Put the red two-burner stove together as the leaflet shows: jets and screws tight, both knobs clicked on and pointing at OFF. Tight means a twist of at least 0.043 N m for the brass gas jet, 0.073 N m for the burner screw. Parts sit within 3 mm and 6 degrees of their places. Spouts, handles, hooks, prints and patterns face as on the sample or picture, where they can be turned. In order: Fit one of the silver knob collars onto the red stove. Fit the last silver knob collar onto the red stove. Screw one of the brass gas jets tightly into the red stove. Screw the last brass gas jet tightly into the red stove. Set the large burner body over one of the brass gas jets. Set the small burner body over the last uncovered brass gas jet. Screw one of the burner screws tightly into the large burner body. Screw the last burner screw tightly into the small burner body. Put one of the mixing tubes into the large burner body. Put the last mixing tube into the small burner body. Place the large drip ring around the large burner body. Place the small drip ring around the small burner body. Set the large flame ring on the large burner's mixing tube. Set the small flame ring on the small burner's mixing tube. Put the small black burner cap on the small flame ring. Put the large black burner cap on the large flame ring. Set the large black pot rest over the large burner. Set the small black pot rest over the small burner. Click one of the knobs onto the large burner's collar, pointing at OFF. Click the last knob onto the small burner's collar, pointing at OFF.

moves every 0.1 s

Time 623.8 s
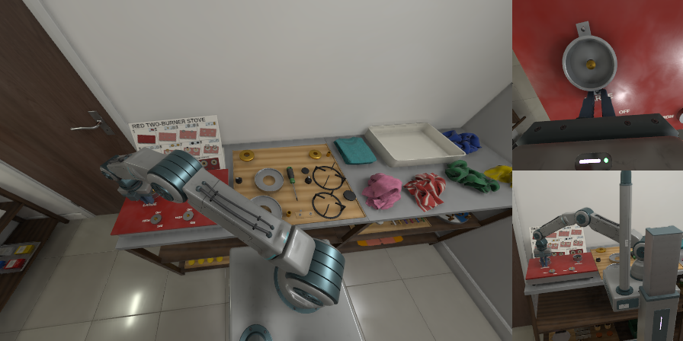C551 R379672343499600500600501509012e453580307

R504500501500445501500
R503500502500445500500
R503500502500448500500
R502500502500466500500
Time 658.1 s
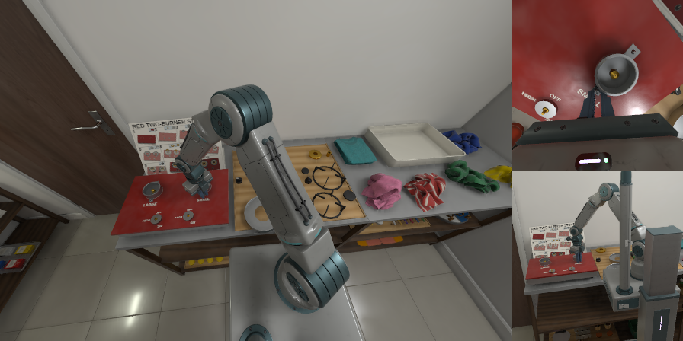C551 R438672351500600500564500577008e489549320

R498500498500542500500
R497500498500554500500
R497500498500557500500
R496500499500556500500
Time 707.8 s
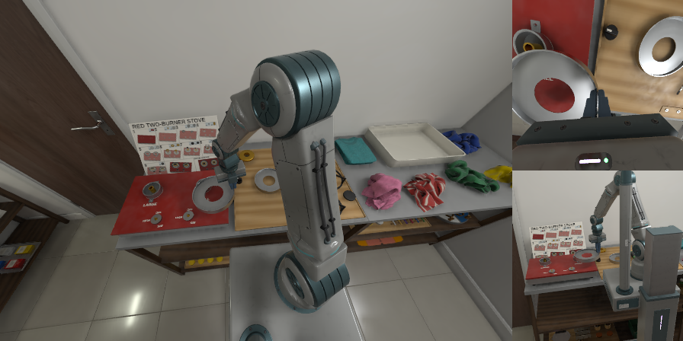C551 R473656352501600500594499533003e508533306

R430491514500495501500
R431491514500495501500
R430491514500496501500
R430490514500496501500
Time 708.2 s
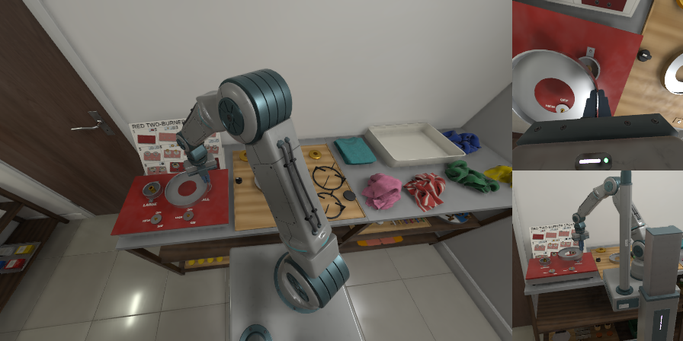C551 R440653358501600500592499540003e494541313

R430490515500495501500
R430490515500495501500
R432493514500495501500
R438501513501496501500
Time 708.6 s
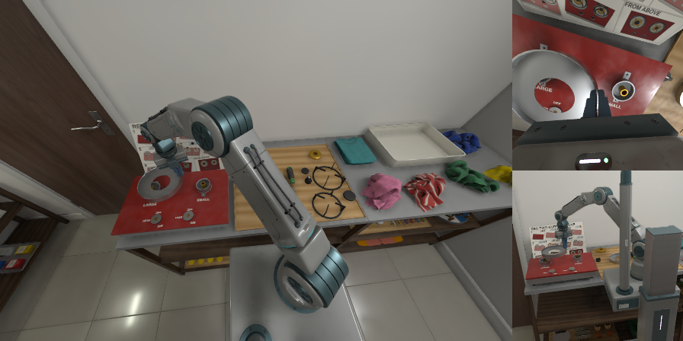C551 R412649364502600499589499546003e478556318

R448512511501497502500
R466522508500498502500
R482527505
R494524502
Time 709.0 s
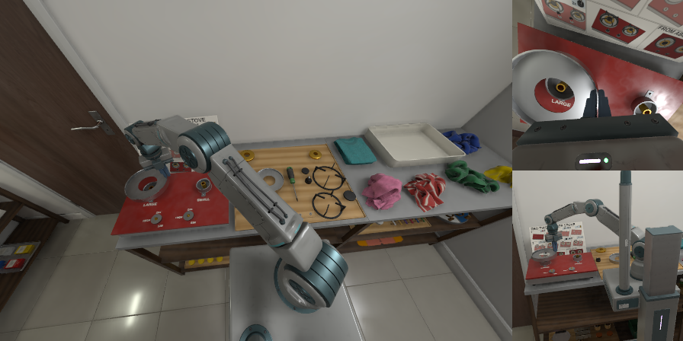C551 R397657367501600499587500549003e467572322

R498517501
R500511500
R500508501
R501505500
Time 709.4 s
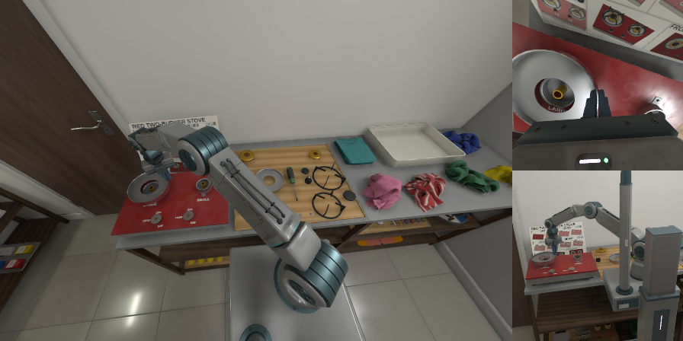C551 R396663367500600500587500549003e466575322

hold
hold
hold
hold
R500500500
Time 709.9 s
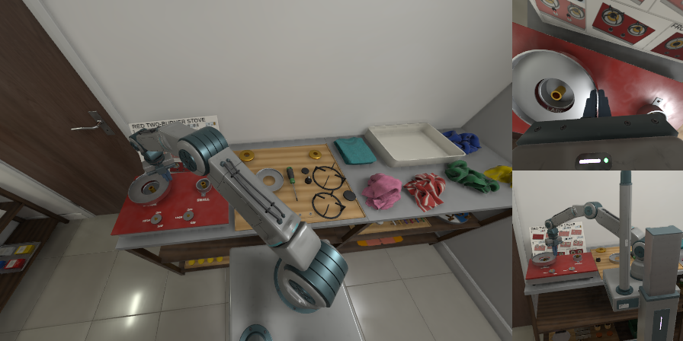C551 R396664367500600500587500549003e466575322

R501502500500500501500
R501504500501500501500
R501504500
R501504500
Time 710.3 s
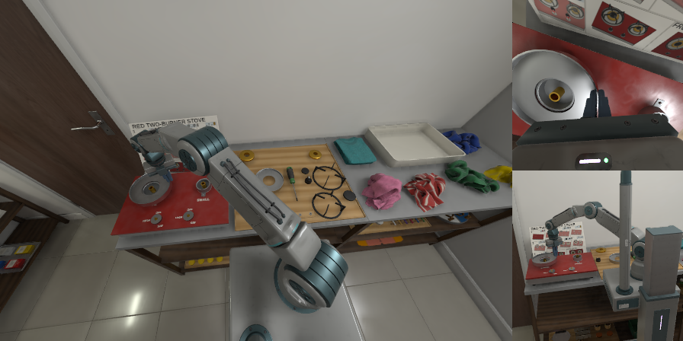C551 R396665367500600501587500549003e466574322

R501505500
R501505500
R500504500
R500504500
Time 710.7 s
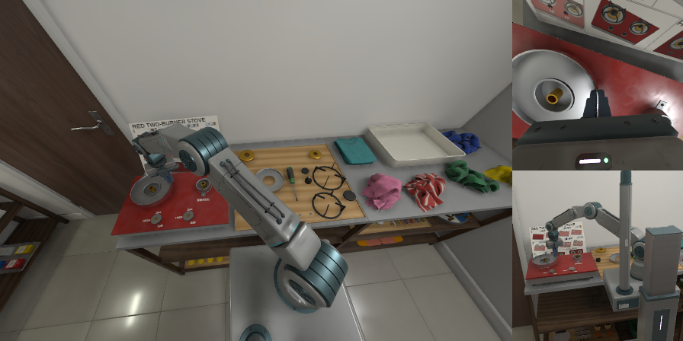C551 R397667368500600501587500549003e466575323

R500504500
R500504500
R500504500
R500503500
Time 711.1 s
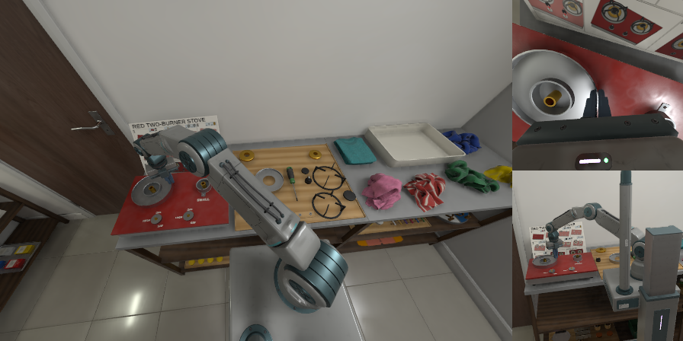C551 R396670368500600501587500549003e465576323

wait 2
R501500500
hold
R500500500500500500513
R500500500
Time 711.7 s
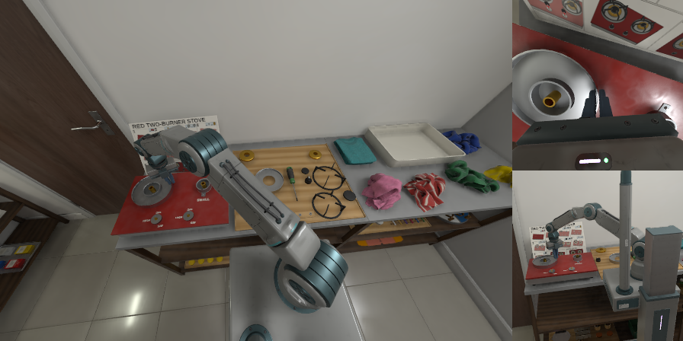C551 R397670368500600500587500549016e465577323

hold
hold
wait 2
R501489500
R503479500
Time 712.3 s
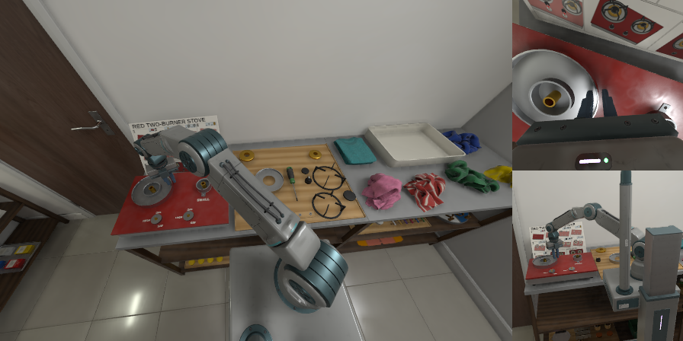C551 R397669367500600500587500549016e465576323

R515471501500502500500
R530473503500504500503
R549483505500506500500
R562496506500508500500
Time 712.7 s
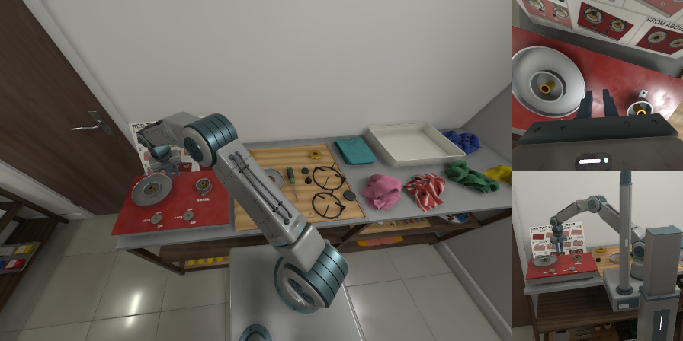C551 R408659369499600501589500545019e474563322

R569504506500510500500
R570506506500510500500
R570507506500509500500
R570507507499509499500
